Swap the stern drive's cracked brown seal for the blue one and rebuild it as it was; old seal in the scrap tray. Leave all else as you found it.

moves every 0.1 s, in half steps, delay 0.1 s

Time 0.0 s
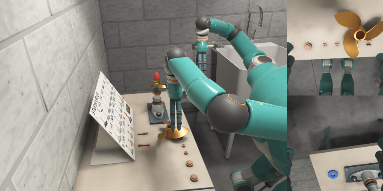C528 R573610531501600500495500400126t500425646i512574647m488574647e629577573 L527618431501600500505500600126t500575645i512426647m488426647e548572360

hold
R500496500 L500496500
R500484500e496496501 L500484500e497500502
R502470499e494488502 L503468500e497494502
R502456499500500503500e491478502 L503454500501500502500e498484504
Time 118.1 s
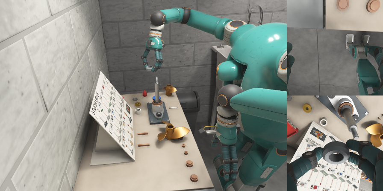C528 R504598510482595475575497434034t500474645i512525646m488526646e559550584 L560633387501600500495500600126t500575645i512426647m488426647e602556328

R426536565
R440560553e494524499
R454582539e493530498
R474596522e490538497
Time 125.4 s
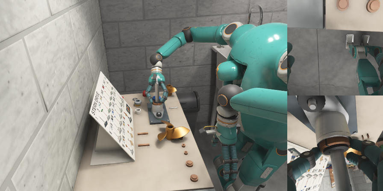C528 R513641501497570429597484480041t500470646i512530647m488526647e567579591 L560633387501600500495500600126t500575645i512426647m488426647e602556328

Rt500512497i500489498m500492498
hold
Rt500512496i500487497m500497499
Rt500514496i500485497m500495499
Rt500517495i500484496m500494498
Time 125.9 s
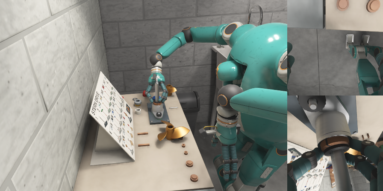C528 R513641501497570429597484480033t500474645i512529647m488518645e567579591 L560633387501600500495500600126t500575645i512426647m488426647e602556328

Rt500518494i500482496m500493498
Rt500520493i500480495m500491497
Rt500521492i500479494
Rm500491497
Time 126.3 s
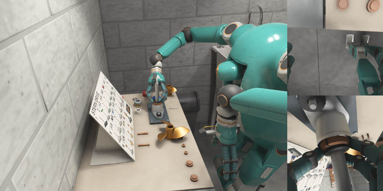C528 R513641501497570429597484480030t500475645i512528647m488516644e567579591 L560633387501600500495500600126t500575645i512426647m488426647e602556328

R500498500t500521492
R500492500
R500484500
R500478500498500501500m500491497
R500470500
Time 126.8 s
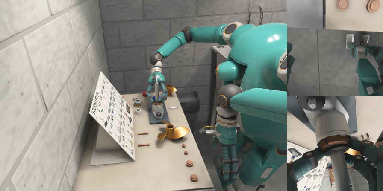C528 R513641500498570429597483480030t500475645i512528647m488516645e567579591 L560633387501600500495500600126t500575645i512426647m488426647e602556328

R501460502t500521492i500480494e504474505
R501446502t500521492i500480494m500491496
R501444502
R502444503
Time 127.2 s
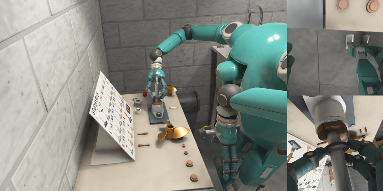C528 R513635500497570429597484480027t500477645i512526647m488515645e567575592 L560633387500600500495500600126t500575645i512426647m488426647e602556328

R502446503t500520493i500481495m500492497
R501446502
R501452502
R501462502t500519493i500482494
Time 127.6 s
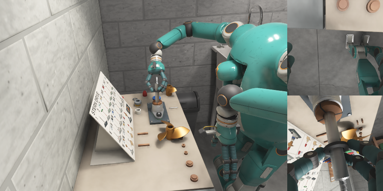C528 R513624500497570429597484480027t500477645i512526647m488515645e568570593 L560633387501600500495500600126t500575645i512426647m488426647e602556328

R502478503t500518494i500483495m500494498
Rt500516494i500484495
Ri500485496m500495498
R501494502t500515495m500496498
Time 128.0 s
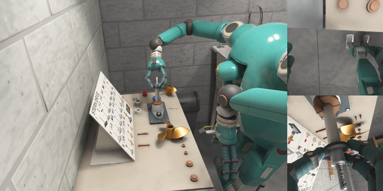C528 R513620500497570429597484480027t500476645i512526647m488515645e568569593 L560633387501600500495500600126t500575645i512426647m488426647e602556328

R501496502500500500500i500486496
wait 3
R503500500t500509498i500491498m500497499
R503498500t500501500i500498500m500499500
Rt500499500i500501500m500501500
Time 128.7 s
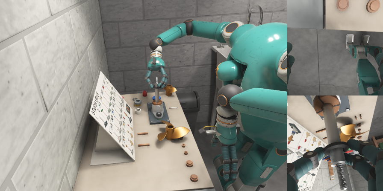C528 R513620500497570429597484480028t500476646i512526647m488515645e568569593 L560633387501600500495500600126t500575645i512426647m488426647e602556328

Rt500498500i500503500m500503500
Rt500498499i500504500m500504500
Rt500495499i500506499m500509500
Rt500492500m500513501
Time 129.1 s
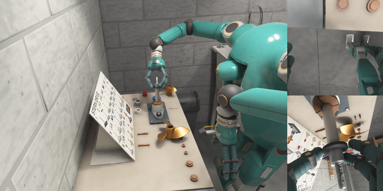C528 R513619500497570429597484480035t500472645i512529647m488519645e568569593 L560633387501600500495500600126t500575645i512426647m488426647e602556328

R498500501t500495500i500502499
Rm500508501
hold
hold
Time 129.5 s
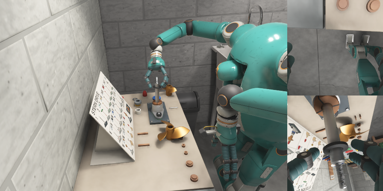C528 R513619501497570429597484480048t500467645i512532646m488531647e568569593 L560633387501600500495500600126t500575645i512426647m488426647e602556328

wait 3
R500498500503500500500
R502498499513498500500
R500498497524498499500
R499496496539498498500
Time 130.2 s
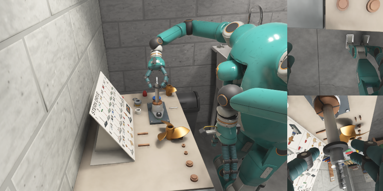C528 R513619501497573432597485480048t500467645i512532646m488532647e567568593 L560633387501600500495500600126t500575645i512426647m488426647e602556328

R501494494549496498500
R501494494557496500500
R499498496560496500500
R498496494557496500500e436466428
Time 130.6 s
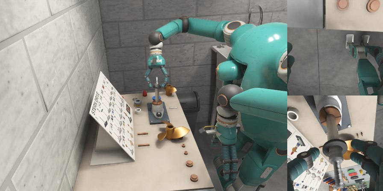C528 R513619501500591459597491479048t500467645i512532646m488532647e557562585 L560633387501600500495500600126t500575645i512426647m488426647e602556328

R499496496549496498500
R500496497537498500500
R502502499526498501500
R500500500513498500500
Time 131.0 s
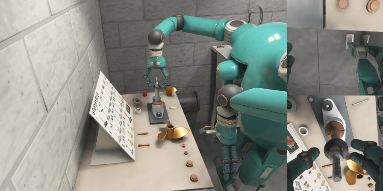C528 R513619501500600491598498480048t500467645i512532646m488532647e546556571 L560633387501600500495500600126t500575645i512426647m488426647e602556328

hold
hold
R500504500494500499500t500502500i500498500m500497500
R500508500489502498500t500503500
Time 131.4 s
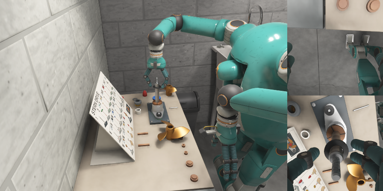C528 R513619501500600500598500481048t500467645i512532646m488532647e545556568 L560633387501600500495500600126t500575645i512426647m488426647e602556328

Rt500510498i500493499m500492498
Rt500503500i500498500m500497500
Rt500510498i500492499m500493499
Rt500497501i500501501m500503501
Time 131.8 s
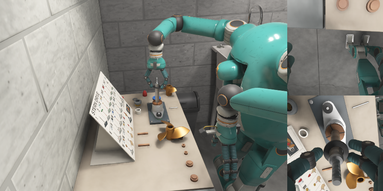C528 R513620501501600495598498480037t500473644i512528646m488527646e546557570 L560633387501600500495500600126t500575645i512426647m488426647e602556328

hold
Rt500495501
Rt500503500i500496500m500496500
Ri500495500
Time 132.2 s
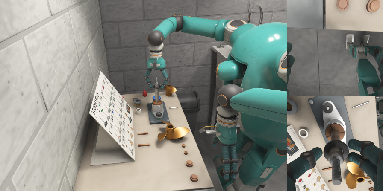C528 R513620501501600495598498480040t500471645i512528647m488528647e546557570 L560633387501600500495500600126t500575645i512426647m488426647e602556328

Rt500505500i500495500m500495500
Rt500501500i500499500m500499500
Rt500503499i500497499m500497499
Rt500507498i500495498m500494498
Rt500508498i500493498m500493498
Ri500494498
Rt500508498i500493499m500493499
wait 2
R500490500
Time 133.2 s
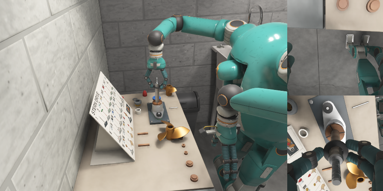C528 R513620501501600495598498480033t500474645i512524647m488525647e546557570 L560633387501600500495500600126t500575645i512426647m488426647e602556328

R500482500
R500476500
R500476500
R500472500
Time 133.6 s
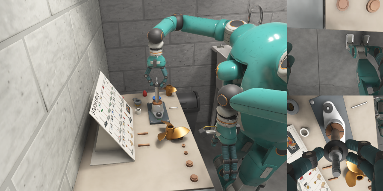C528 R513617501501600495598498480033t500474645i512524647m488525647e546556571 L560633387501600500495500600126t500575645i512426647m488426647e602556328

R500468500
R500458500
R500448500
R497446500e502470496
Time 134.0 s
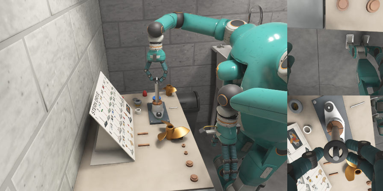C528 R513609501500600495598499480033t500474645i512524647m488525647e546553570 L560633387501600500495500600126t500575645i512426647m488426647e602556328

R486446501499502498500
R455464506502510499500
R424486509502518499500
R412516509503524500500
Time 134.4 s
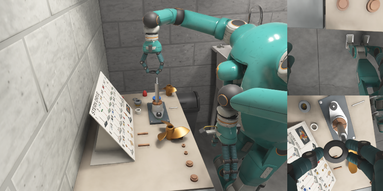C528 R507599502501600495597498475033t500474645i512524647m488525647e546548568 L560633387501600500495500600126t500575645i512426647m488426647e602556328

R414540509503528500500
R432566506503530500500e477528470
R454586502503530500500e482534476
R470598500504530502500e487542482
